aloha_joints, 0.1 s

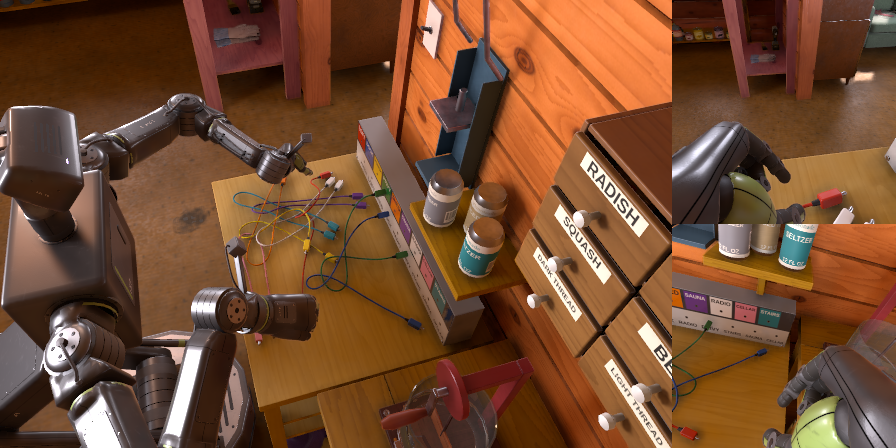R joints 108 74 -76 133 -96 80 -98, 400 -220 253, 9 37 -93, 97 -23 0, 12, tips 15 28 124, 15 66 125, 7 44 74, -10 40 66, -22 40 59. L joints 73 45 -81 104 32 -112 161, 550 313 69, 58 9 -81, 16 -99 0, 12, tips 15 -28 124, 15 -66 125, 6 -44 74, -10 -40 66, -22 -39 59. Torso joints 283. Base. Camera 323 -703 1125, 18 59 -78, 96 -28 1
[1.280, 0.782, -1.419, 1.811, 0.565, -1.952, 2.802, 0.12, 0.015, -0.028, 0.124, 0.015, -0.066, 0.125, 0.006, -0.044, 0.074, -0.010, -0.040, 0.066, -0.022, -0.039, 0.059, 1.882, 1.294, -1.331, 2.324, -1.680, 1.399, -1.704, 0.13, 0.015, 0.028, 0.124, 0.015, 0.066, 0.125, 0.007, 0.044, 0.074, -0.010, 0.040, 0.066, -0.022, 0.040, 0.059, 0.283, 0.000, 0.000, 0.000]

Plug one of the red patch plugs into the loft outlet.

[1.277, 0.774, -1.421, 1.784, 0.558, -1.933, 2.793, 0.12, 0.015, -0.028, 0.124, 0.015, -0.066, 0.125, 0.006, -0.044, 0.074, -0.010, -0.040, 0.066, -0.021, -0.039, 0.059, 1.881, 1.294, -1.331, 2.323, -1.680, 1.399, -1.704, 0.13, 0.014, 0.028, 0.125, 0.015, 0.066, 0.125, 0.007, 0.043, 0.073, -0.010, 0.040, 0.066, -0.022, 0.040, 0.059, 0.283, 0.000, 0.000, 0.000]
